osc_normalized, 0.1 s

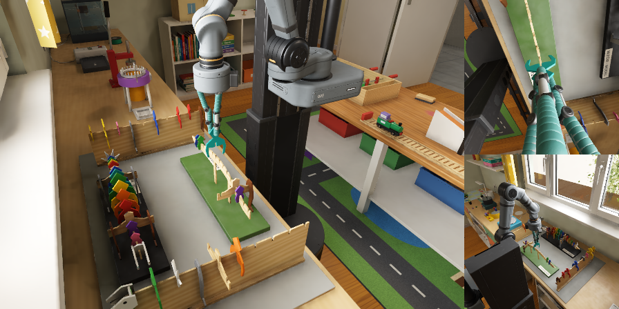R 130 -394 241, 0 1 -100, 50 -87 -1, 8. Base. Camera 898 -714 710, -74 37 -56, 44 90 0

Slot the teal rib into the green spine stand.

[-0.004, -0.005, -0.054, 0.000, 0.000, 0.000, 0.99, 0.000, 0.000, 0.000]
